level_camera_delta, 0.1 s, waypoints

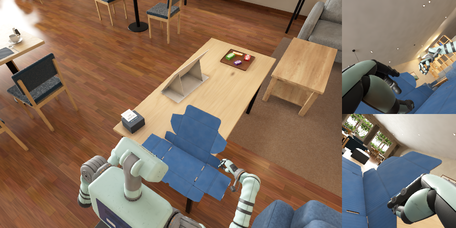R 272 1082 548, -39 83 40, -32 -53 78, 0, tips 11 39 101, 20 38 104, 3 42 105. L -122 1117 611, 85 50 -13, -51 85 -7, 38, tips 13 -19 104, 17 -87 105, 4 -53 105. Base. Camera 1195, 0 76 65, 100 1 0

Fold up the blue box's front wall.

R468509517497499496500t497498500i500502501m500499500 L498508482524504494494t500497500i500500500m500507500 B500500500
